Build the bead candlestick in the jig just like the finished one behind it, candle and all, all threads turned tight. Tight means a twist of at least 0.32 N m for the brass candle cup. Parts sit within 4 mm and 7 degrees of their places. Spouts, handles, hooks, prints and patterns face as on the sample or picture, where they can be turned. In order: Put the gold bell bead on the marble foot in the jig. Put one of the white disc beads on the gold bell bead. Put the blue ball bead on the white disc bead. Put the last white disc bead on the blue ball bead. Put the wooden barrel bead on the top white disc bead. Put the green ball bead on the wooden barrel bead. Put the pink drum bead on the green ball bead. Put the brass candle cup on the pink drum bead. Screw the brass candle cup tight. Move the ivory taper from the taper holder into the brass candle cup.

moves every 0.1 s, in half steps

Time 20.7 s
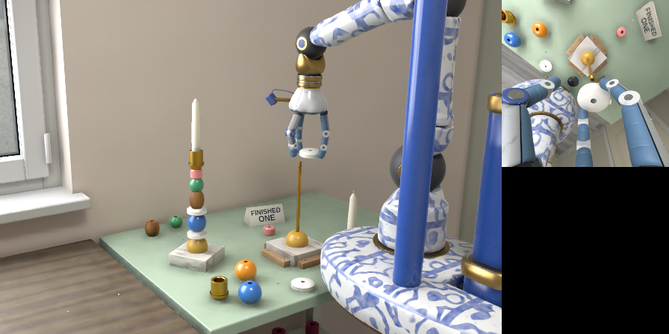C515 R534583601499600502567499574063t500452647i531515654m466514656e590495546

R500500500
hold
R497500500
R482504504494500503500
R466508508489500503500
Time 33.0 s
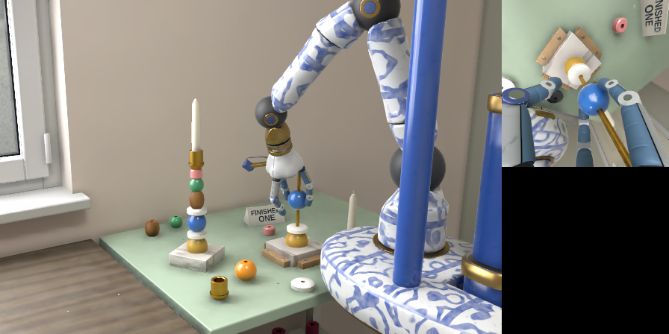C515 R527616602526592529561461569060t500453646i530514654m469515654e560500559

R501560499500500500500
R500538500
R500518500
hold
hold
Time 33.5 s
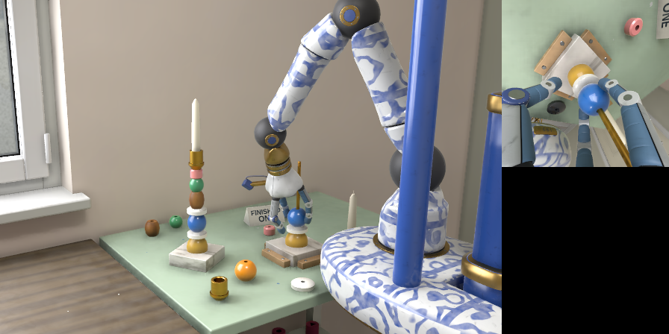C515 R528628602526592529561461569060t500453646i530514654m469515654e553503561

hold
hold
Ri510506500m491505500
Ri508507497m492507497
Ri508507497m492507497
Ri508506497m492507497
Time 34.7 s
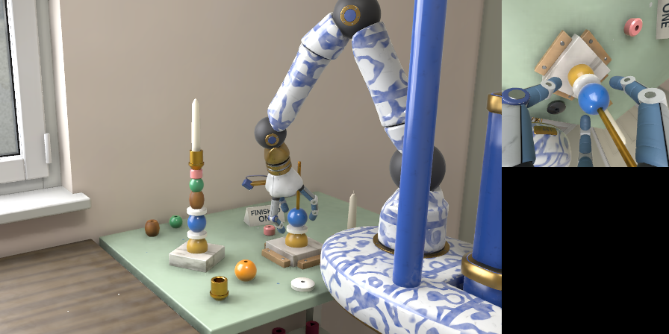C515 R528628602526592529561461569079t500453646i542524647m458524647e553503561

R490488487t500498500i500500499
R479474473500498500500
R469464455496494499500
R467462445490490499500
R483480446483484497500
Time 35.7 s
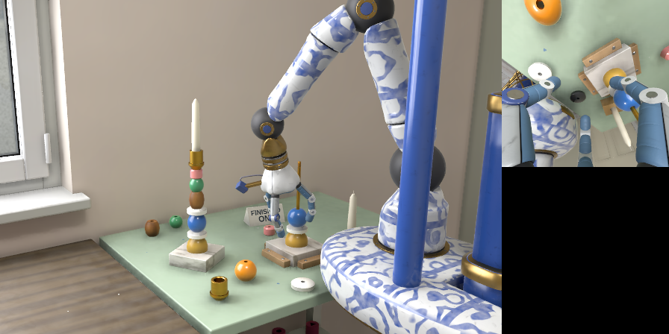C515 R524624582522597512539480590080t500451646i542524646m458524647e559500558

R513518462473474501500
R514516463473474501500
R514516463473474504500
R513518462473474504500
R514518460475474506500
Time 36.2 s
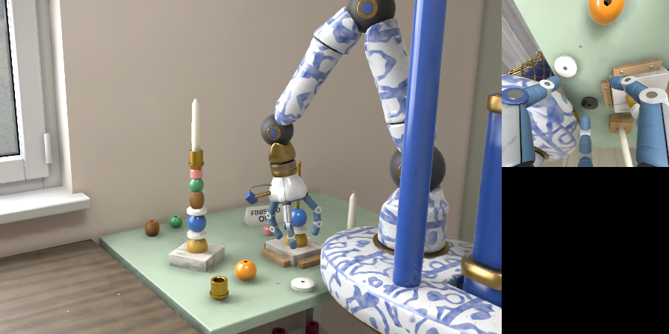C515 R527628572519598495519501598080t500451646i542524646m458524647e560500561

R514518463475474506500
R514518463475474508500
R514518463475474508500
R511516469479478507500
R506510486487488504500
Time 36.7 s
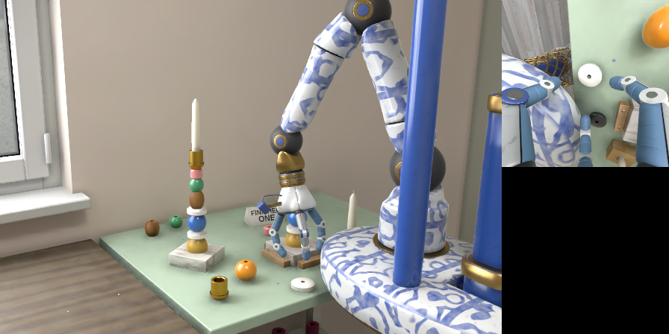C515 R530633561516596477493525597080t500451646i542524646m458524647e559502567

R501504496494496503500
hold
hold
hold
R501506499494508503500
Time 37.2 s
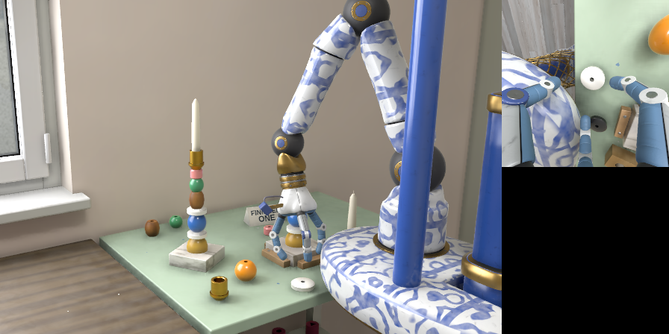C515 R530634560515595474491527596080t500451646i542524646m458524647e559502568

R503514497490516507500
R503520497484522510500
R501524496482524510500
R503524494480524511500
R503524494479524510500
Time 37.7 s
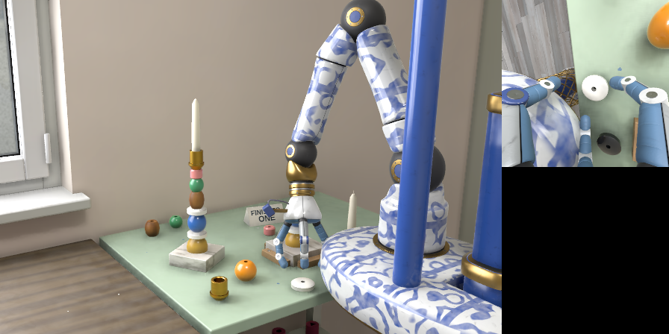C515 R531639559502592460506540592080t500451646i542524646m458524647e560506579

R501526493479524510500e520538585
R500532492480522508500e521548589
R500536492486516506500e507548572
R500536489e492542551
R499524493
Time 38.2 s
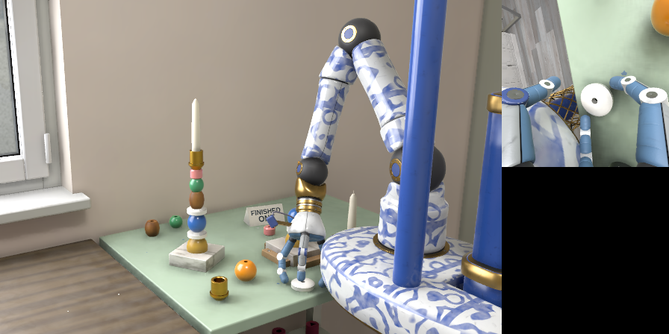C515 R530648556490585448517553583080t500451646i542523646m458523646e562517598

hold
hold
Ri500503501m499503500
Ri491496500m509497500
Ri487494501m514494501
Ri488495501
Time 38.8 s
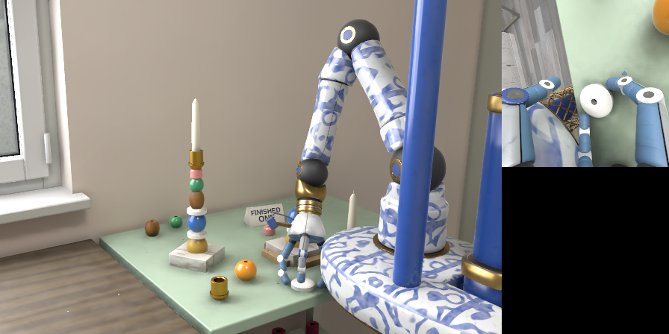C515 R530648556490585449517552583074t500451646i538521646m461520646e561518598

Ri492497501m509496501
Ri493498500m508498500
Rm509498499
Rm510497499
Rm510498499
hold
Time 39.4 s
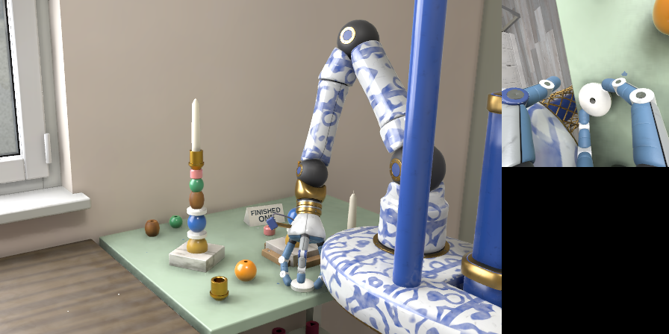C515 R530648556490585448517553583064t500451646i533517648m469515649e561518599

Ri492500499
hold
hold
R499478501
R496452504
R487426513500502500500
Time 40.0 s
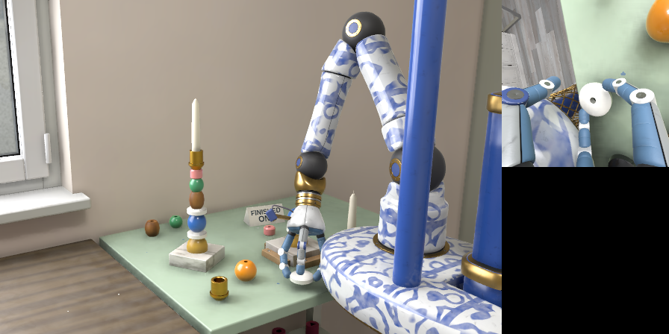C515 R530642556490585449517552583064t500451646i533518648m469515649e563513594

R476412524500504500500
R469406537500504500500
R469408545499506499500
R483410557497506500500
R500410562499506501500
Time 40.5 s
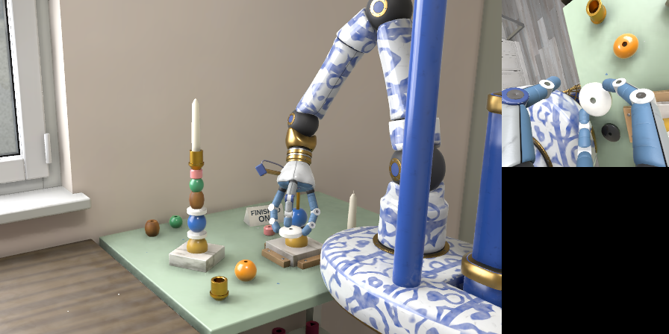C515 R523620566487585449521552583064t500451646i533518648m469515649e572500573

R516410564500508500500
R524412564500508500500
R530416566499506499500
R534418568499506499500
R535418566499506499500
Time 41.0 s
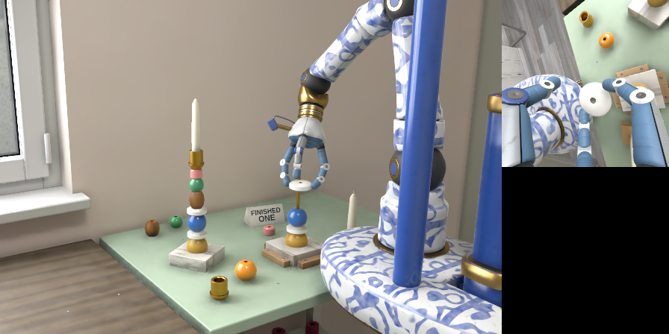C515 R530595585483585451527552581064t500451646i533518648m469515649e579496561

R538420566500506500500
R535432572500506500500
R531448579499506499500
R523474571499506499500
R514496554
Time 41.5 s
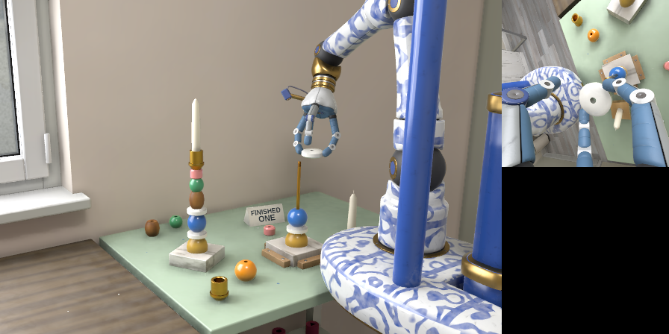C515 R538582602481585451531552579064t500451646i533518648m469515649e581497564

R506502528
R501502510
hold
hold
R479502493500500503500
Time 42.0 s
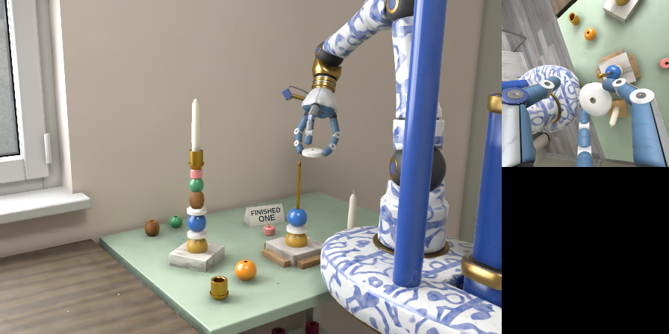C515 R538583606480585451531552579064t500451646i533518648m469515649e581498567

R460506489499502504500
R458510489
R470512493500502503500
R484516496
R494518497
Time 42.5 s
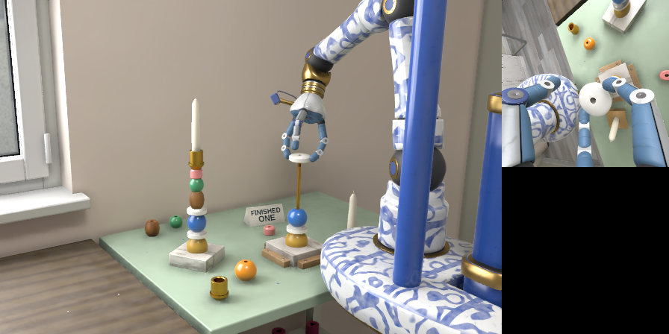C515 R530585603478584451531554579064t500451646i533518648m469515649e580498569

hold
hold
R501500501
hold
R500500500
hold
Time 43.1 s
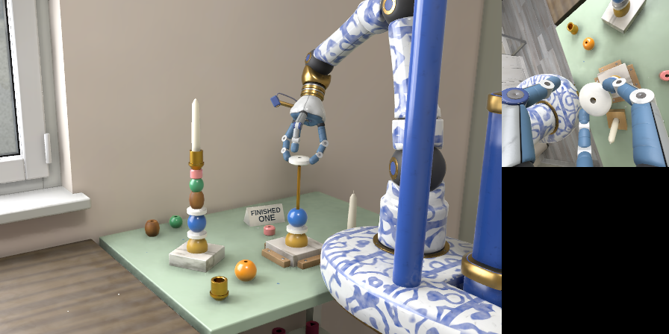C515 R530587603478584451531554579064t500451646i533518648m469515649e580498570

hold
R500498500
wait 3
R500514500501498499500
R500528497507498496500
R499528496518500493500
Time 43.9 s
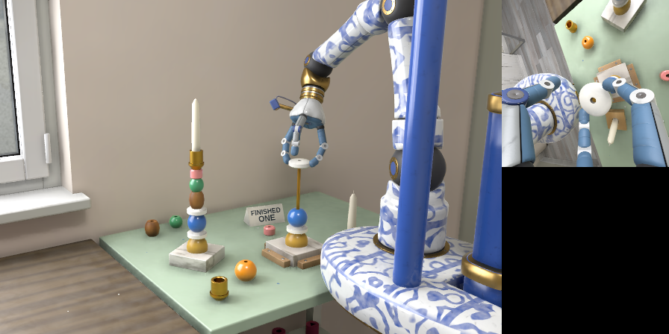C515 R530589603479585452530553579064t500451646i533518648m469515649e579498570

R497522494527500490500
R497520492531500489500
R497522494533500487500
R499522493534500486500
R499522493533500484500
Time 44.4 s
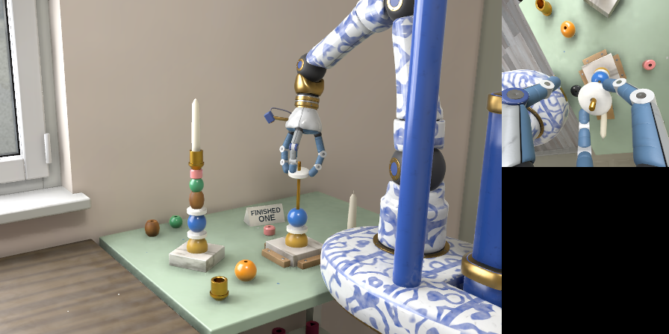C515 R530596602489597478535525590064t500451646i533518648m470515649e579496559

R497524494531500486500
R497524494533500487500
R497524494534500486500
R497524494534500486500
R497524494533500487500
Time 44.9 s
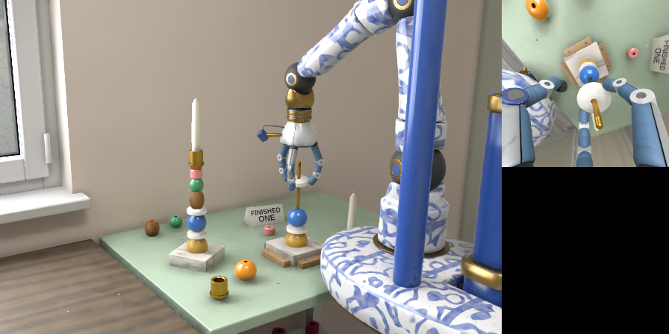C515 R530603602503600507536493593064t500451646i533518648m470515649e579495553

R497524494533500487500
R497526494533502487500
R497530494531502489500
R497544497524500493500
R497558497516500496500
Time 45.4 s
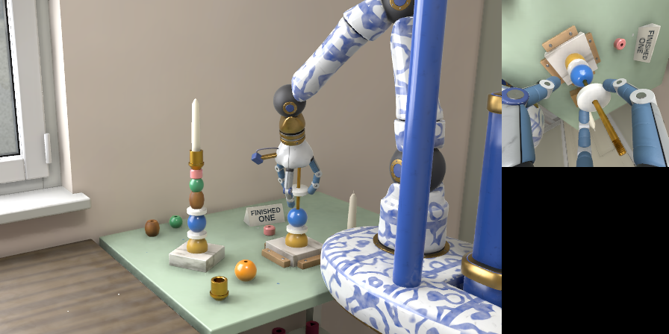C515 R529611601513593533534464587064t500451646i533519648m470515649e575496556

R499554499
R500538500501500499500
R500518500
hold
hold
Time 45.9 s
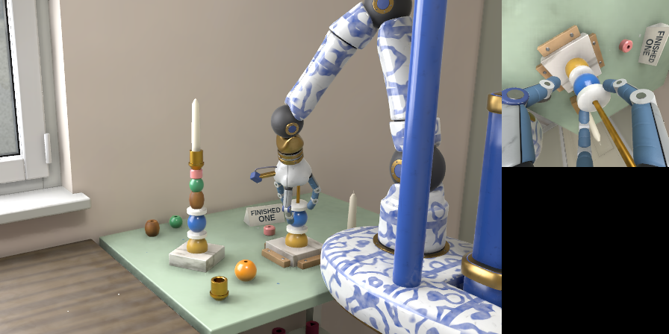C515 R529620601514592536534462586064t500451646i533519648m469515649e569498563

R500500500
Ri509505500m490506500
Ri516509499m483510500
Ri518510499m482510500
Ri508505499m489507498
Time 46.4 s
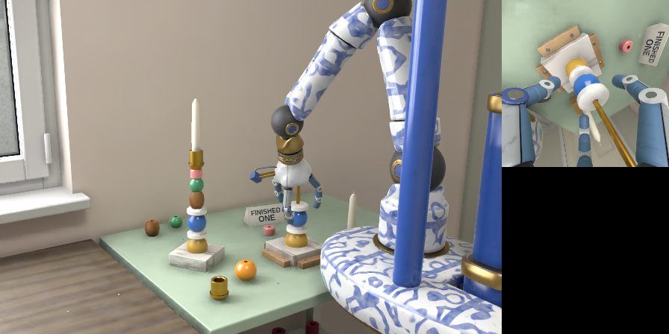C515 R529620601514592536534462586088t500451646i548527648m454524649e569498563

Ri498499499m500502498
Ri494497499m504499498
Rm505499499
hold
Ri499499500
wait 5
R500500503
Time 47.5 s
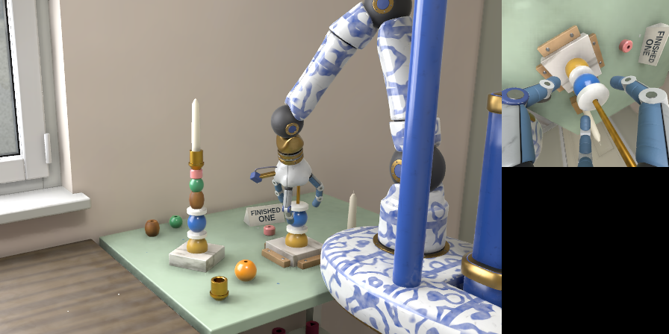C515 R529620601514592536534462586082t500451646i543524647m458525647e569498563

hold
hold
hold
R493486482t500503501i498499500m502499500
R487468465t500505501i496498500m504498500
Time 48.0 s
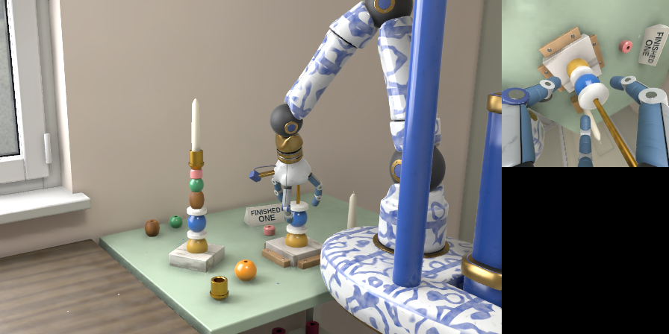C515 R528618599514592536534461586079t500453647i542524647m458524647e569498562

R486442455500496500500t500505500i496498500m504497500
R492420460499490499500t500501500i499500500m501499500
R504406484494484497500t500509498i489494498m511494498
R517400514492478497500t500501500i498499500m502499500
R520398534490472496500t500507499i492495499m508495499
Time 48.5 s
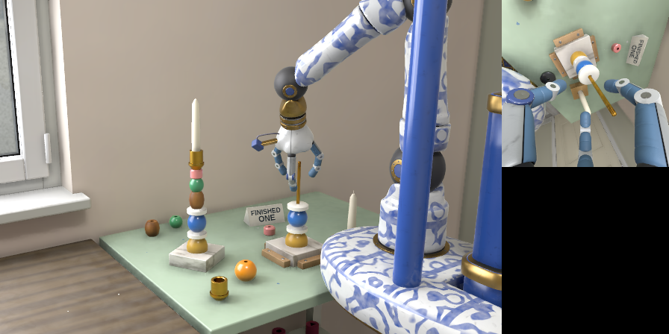C515 R528599594511593535524464590063t500460646i534520646m466520646e582495543

R514402542490470496500t500497500i503501500m497502500
R496420558492468494500
R476442572493466496500
R453470583493466496500
R441492588494466497500
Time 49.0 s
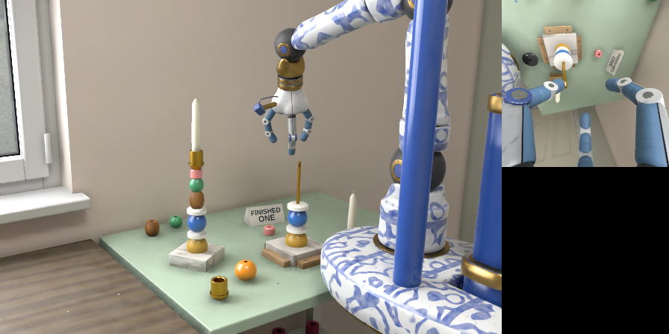C515 R523580612504596528492472596068t500458646i537521646m464521646e583495544

R434510586496468499500
R431522583496470499500
R425530578496472501500
R421536571496472501500e450532595
R417542561499470501500e450540592
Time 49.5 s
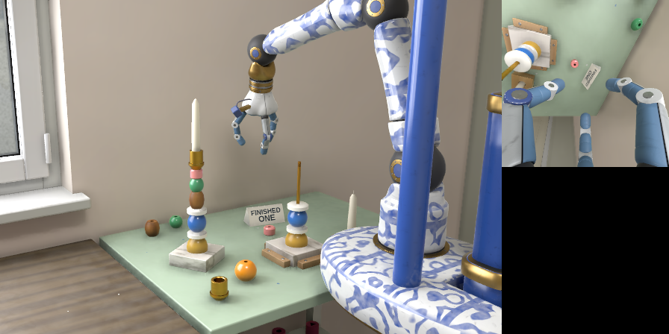C515 R503587632498597523466477591068t500458646i537521646m463521646e569500569

R414546552499470501500
R409550540499470501500
R408556527497470503500
R407560514499470504500
R407562506500470503500
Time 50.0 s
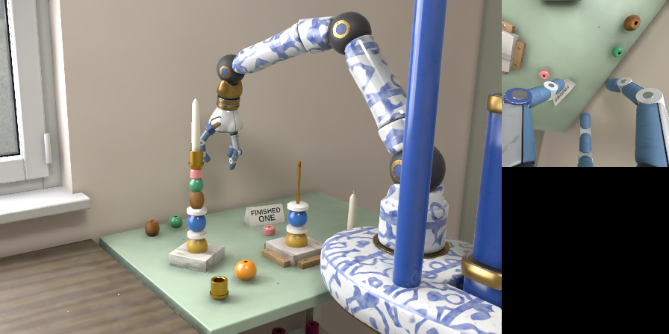C515 R480601640491598519443479579068t500458646i537521646m463521646e554513588

R408562496500470503500
R407564489500472503500
R409564486500472506500
R409566483500472506500
R409566483501474504500
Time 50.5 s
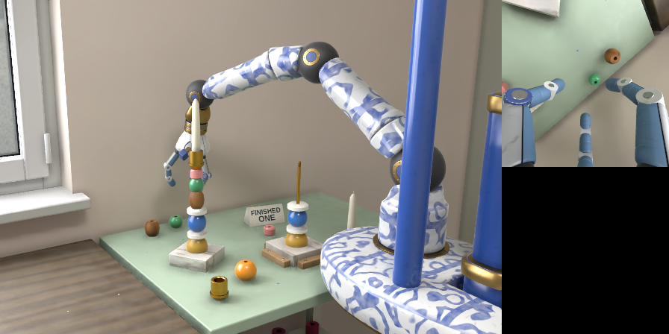C515 R456618637485598515425479562068t500458646i537521646m463521646e539530596

R409566483501474504500
R418570486501472504500
R431572490501474504500
R453566493501480504500
R476552499501486504500
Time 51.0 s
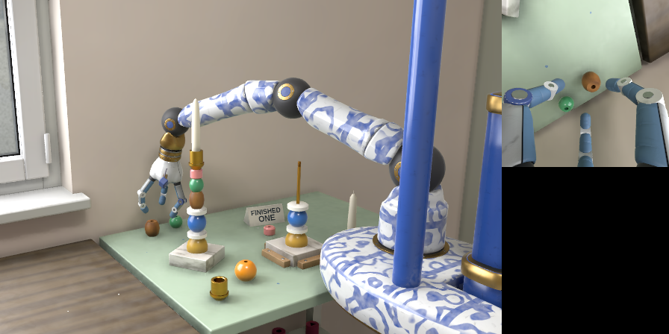C515 R439635635480597512414477545068t500458646i537521646m463521646e525551597

R492528500500492503500
hold
hold
R500500500
R500502500
R499514501
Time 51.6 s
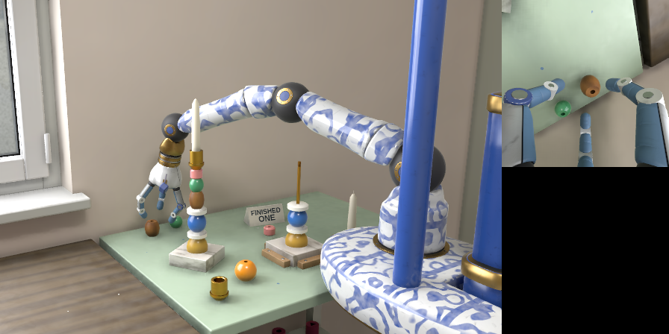C515 R438637635479597511413476543068t500458646i537521646m463521646e524554598

R499526501
R496538501
R496542504501500501500
R496538504
R497528503
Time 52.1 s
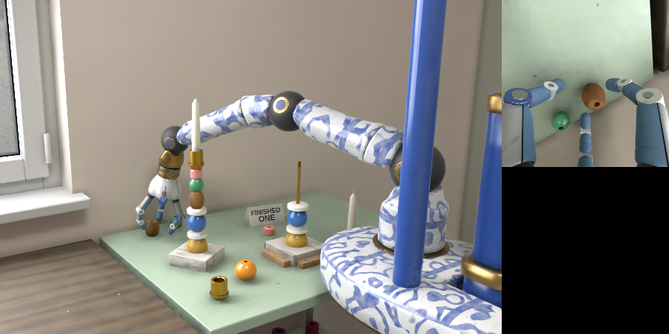C515 R437646635478597511413475543068t500458646i537521646m463521646e522560598

R500516500
hold
hold
hold
Ri488494502m511493502
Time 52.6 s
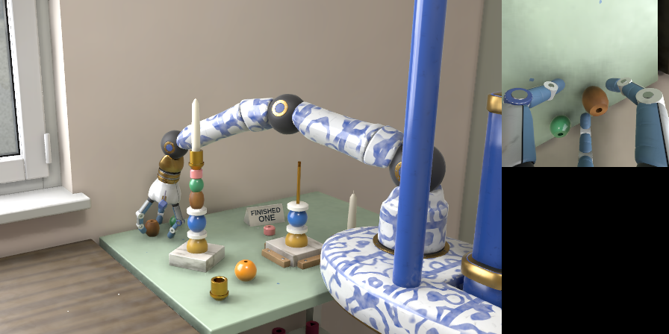C515 R437649635478597512413475543068t500458646i537521646m463521646e522561598

Ri491495503m509495503
Ri491495503m509495503
Ri491495502m509495502
Ri489494501m511494501
Ri489494500m511493500
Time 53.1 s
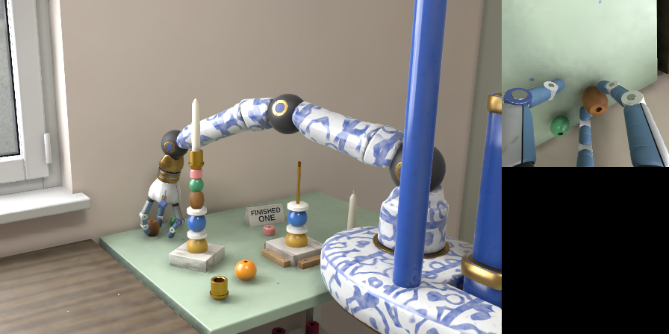C515 R437648635478597512413475543051t500458646i526513651m474514651e522561598

Ri487494499m513494499
Ri484495497m516494497
Ri485497497m514497497
Ri491497498m509497498
hold
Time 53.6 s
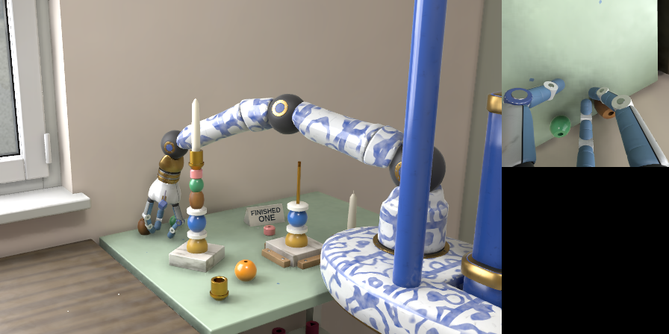C515 R437648635478597512413475543030t500458646i511508649m488508649e522561598

hold
Rt500507501i506503499m493504499
Ri510504499m490504499
Rt500505500i510504499m490504499
Ri509505498m490504498
Ri510506499m490506499
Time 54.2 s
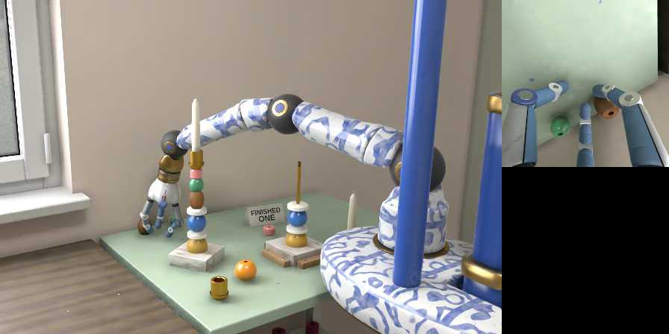C515 R437648635478597512413475543036t500464647i518510648m481511648e522561598

Ri512507499m488507499
Ri511506500
hold
Rm497502500
hold
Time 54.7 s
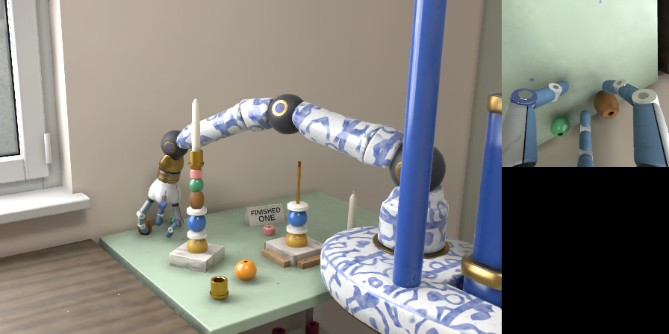C515 R437648635478597512413475543057t500464646i532519647m468519646e522561598

hold
R489492506501496504500
R479488513503492508500
R472492517504490510500
R470498518503492511500
R472506514503492511500
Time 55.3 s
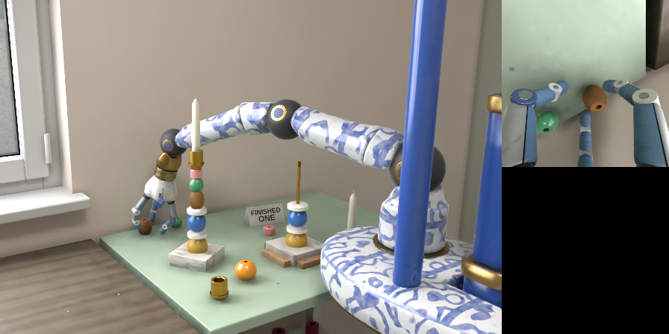C515 R432647639471595512413469537058t500464646i532519647m468519646e521565598

R476508513504492510500
R486506508
hold
hold
hold
Rt500505500i496497500m504498500
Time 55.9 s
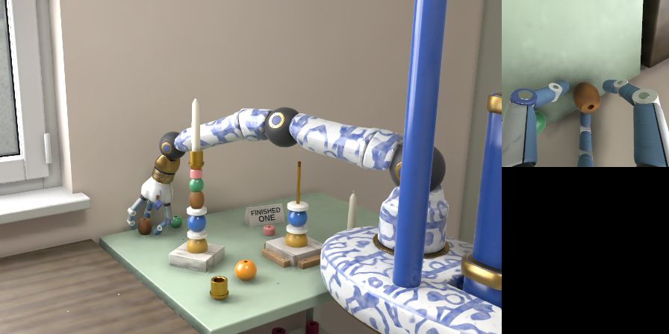C515 R428648640467593512413464534058t500464646i532519647m468519646e520569598

hold
Rt500505500i496498500m504498500
Rt500505500i496498500m504497500
Rt500504500i496498500m504497500
Rt500504500i496498500m504498500
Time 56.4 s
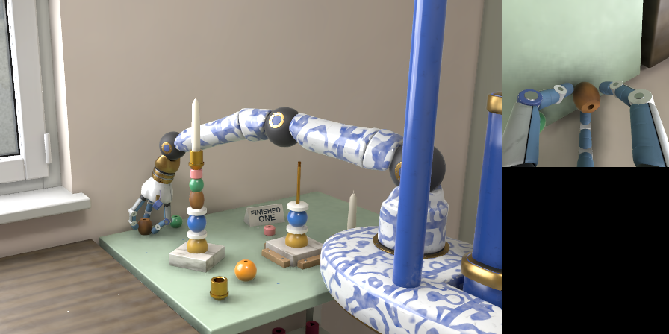C515 R428648640467593513413464534044t500472646i527515646m473515646e520569598

Rt500504500i496498500m504498500
Rt500504500i496498500m504498500
Rt500504500i496498500m504498500
Rt500501499i498498499m502499499
Rt500506497i491495496m509495496
Rt500511495i485491493m515491493
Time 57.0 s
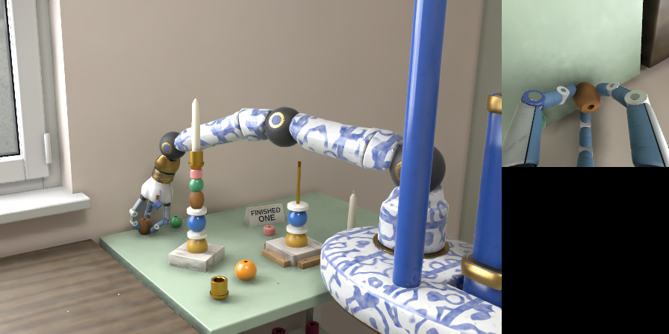C515 R428648640467593513413464534035t500476646i523513646m477513646e520569598

Rt500513495i484491493m516491493
hold
hold
R501476499
R507452499500502500500
R525430497499508499500
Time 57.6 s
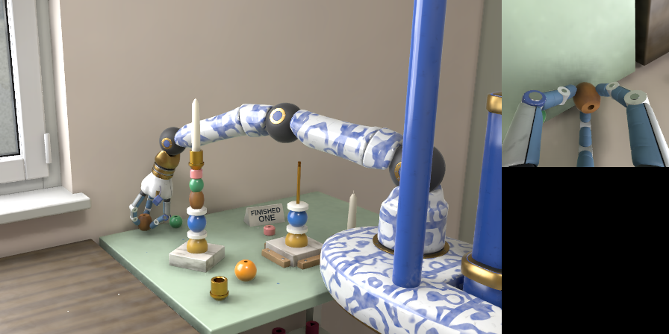C515 R428645640466593513413464534033t500477646i522513646m478513646e521565598

R545420497497516497500e541408513
R566418496497524497500
R581424496496528496500
R588428494496530496500
R588430494496530496500
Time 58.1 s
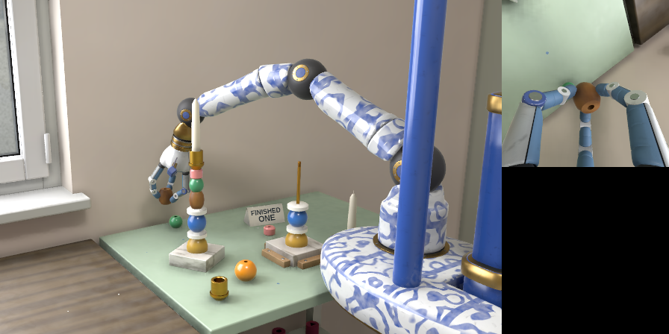C515 R443625639471594517420466550033t500477646i522513646m478513646e535537599

R586430493496530496500
R586430493497530494500
R589434490497530494500
R588436486497530497500
R589438482497532497500
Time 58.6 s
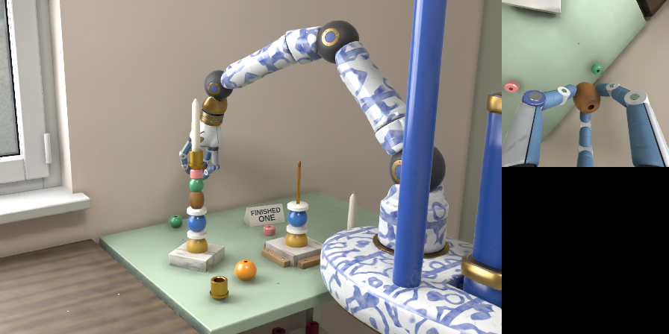C515 R468606637479595522438469572033t500477646i522513646m478513646e550516589

R591440475499532496500
R592444470500532497500
R592448465500532497500
R592452459500532497500
R591456455500532497500
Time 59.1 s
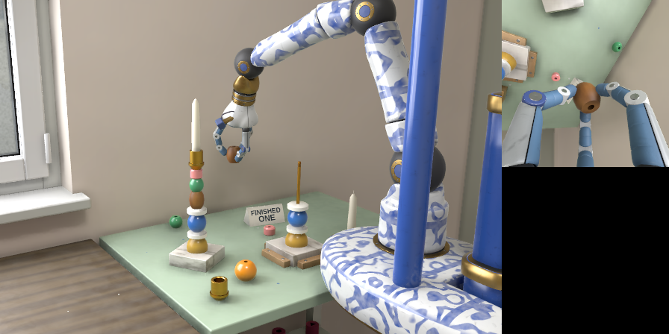C515 R492592629487595528460469586033t500477646i522513646m478513646e565502572

R591460449501532499500
R591464446501530499500
R591466443501530499500
R589468445503530500500
R591476449503530500500
